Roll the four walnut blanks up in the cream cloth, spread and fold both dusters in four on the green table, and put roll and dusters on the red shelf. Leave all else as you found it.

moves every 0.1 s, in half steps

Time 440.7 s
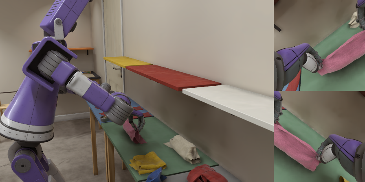C512 R496631599509599504592490538000t516541623i521556625m504555624r487551622e478579512 L479631650509599503404510474000t516458622i521444624m504443625r487447622e378580663

R471528490499500506500 L471526490497500506500
R471526490499500506500 L471524490497500504500
R469526490 L471526490499500504500
R471524490499500504500 L471526490499500504500
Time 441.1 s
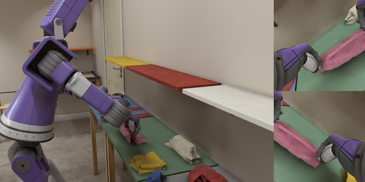C512 R490637597506600502592494538000t516541623i521556625m504555624r487551622e476582511 L472636648506600502404506474000t516458622i521444624m504443625r487447622e374580663

R473524491499500504500 L471524490499500504500
R473524491497500504500 L473522491499500504500
R473522493497500504500 L473522491499500504500
R475520493499500504500 L475520493499500504500
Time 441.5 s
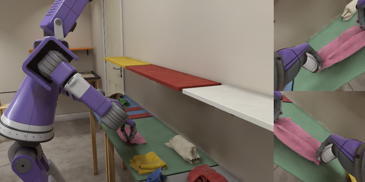C512 R483642594503600501592497538000t516541623i521556625m504555624r487551622e473585510 L466642645503600501404503474000t516458622i521444624m504443625r487447622e370580662

R477518494499500504500 L477520494497500504500
R479516492499500504500e496504497 L481518492497500504500
R479516494 L479518492499500504500
R485514495500500502500 L485512495
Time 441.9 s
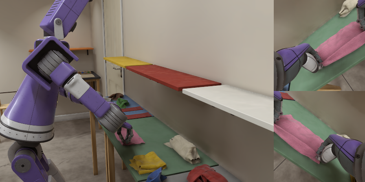C512 R478646593500600501593499538000t516541623i521556625m504555624r487551622e472586510 L461646644500600500404500473000t516458622i521443624m504443625r487447622e367580661

R489510496 L489508496500500502500
R494504497
hold
L500502500
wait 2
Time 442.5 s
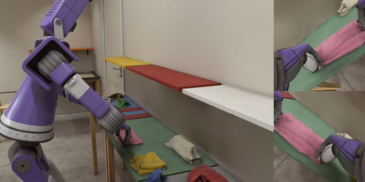C512 R477647592500600500592500538000t516541623i521556625m504555624r487551622e471587509 L460647643500600500404500473000t516458622i521443624m504443624r487447622e367580661

R506492503500498498500 L506492503500500498500e503494507
R513482505501498494500 L511482504501502494500e502492509
R521470508504498491500 L519470508504502491500e500490508
R523464508504498489500 L523464508505502487500e501492506
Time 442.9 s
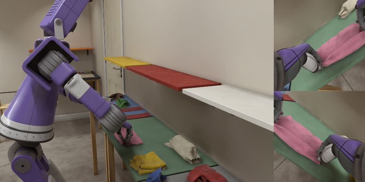C512 R479645593502600501592497539000t516541623i521556625m504555624r487551622e472586509 L461645644502600501403502474000t516458622i521444624m504443624r487447622e367579662

R527458509505498487500 L529458510505502485500
R529460510503498484500 L529460510505504485500
R529458510505498485500 L528456511505504485500
R529458510505498485500 L529458510505502487500
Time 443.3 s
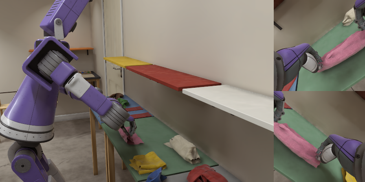C512 R485635595514599505590485540000t516541623i521556625m504555624r487551622e475583509 L468635646514599505404515477000t516458622i521444624m504443624r487447622e367577663

R531456510505498485500e518480501 L531458510507502485500
R529460510503496484500e518478503 L531460510507504485500
R531458510503496482500e516480501 L531458510505504485500
R531460510505498485500 L530458512505504483500
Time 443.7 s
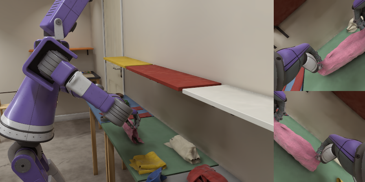C512 R491627597524597508587475542000t516541623i521556625m504555624r487551622e478579510 L474627648524597508405525480000t516458622i521444624m504443625r487447622e369577664

R535460511505498483500 L532460512507502483500
R535462511505498483500 L535462511507502483500
R539468511506496481500 L539468511508504481500
R538476513506496481500 L540476514508504481500
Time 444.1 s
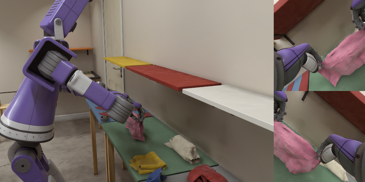C512 R500618600537592513582461542000t516541623i521556625m504555624r487551622e480576510 L483618651537592513409539484000t516458622i521444624m504444624r487447622e371578664

R542484514504496478500e509488506 L542484514508504479500
R544488516504496476500e507488507 L544488514510504478500
R548494515507496475500e503494507 L548494515510504478500
R546498515506496477500e500500508 L548498515510504478500
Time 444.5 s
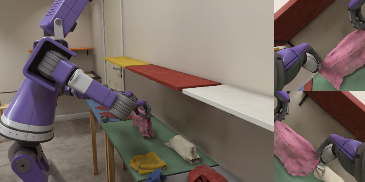C512 R510614604552584517573446542000t516541623i521556625m504555624r487551622e482574511 L493615655551584518416553490000t516458622i521444624m504444624r487447622e374584660

R544506514506498479500e498504510 L544504514508504477500
R540506514506498479500 L538508513508502479500
R533512510506498481500 L532512512507500483500
R527516509505500485500 L527516509505500485500
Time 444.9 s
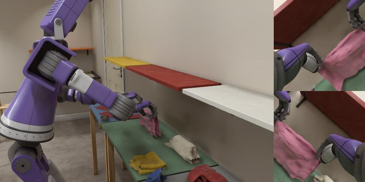C512 R518615606562576521564436541000t516541623i521556625m504555624r487551622e481576513 L501615657562576521424564494000t516458622i521444624m504444624r487447622e378592652

R519520506504500489500 L519518506505500487500
R509522504504500491500 L510522502504500491500
R496526499503500493500 L498526498503500493500
R489526496501500494500 L488528498501500494500
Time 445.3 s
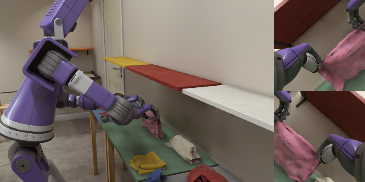C512 R522620608568569523558429539000t516541623i521556625m504555624r487551622e478579515 L504620659569569523430571497000t516458622i521444624m504444624r487447622e380598643

R483530493501500494500e489514504 L481530494501500496500
R479528492 L479528494501500494500
R473530493501500496500 L475530491
R471530490501500496500 L471530490503500496500
